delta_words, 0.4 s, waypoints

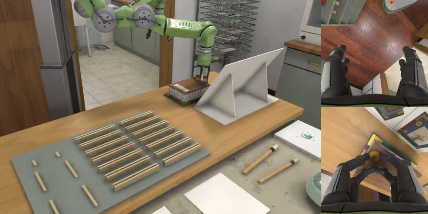R 226 570 1310, 0 100 0, -30 0 -95, 18, tips 18 -17 146, 18 17 146, -18 5 142, -18 -5 142. L -3 482 1803, 0 100 -1, -96 0 29, 126, tips 19 74 147, 18 -74 147, -18 -74 147, -18 74 147. Base. Camera 651, 1 49 87, 100 -2 0

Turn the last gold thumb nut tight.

R cw 1 open 8t501495500i500505500m500506501r500494501 L right 0 tipaway 0t500499500i500500500m500501500r500500500 B500500500
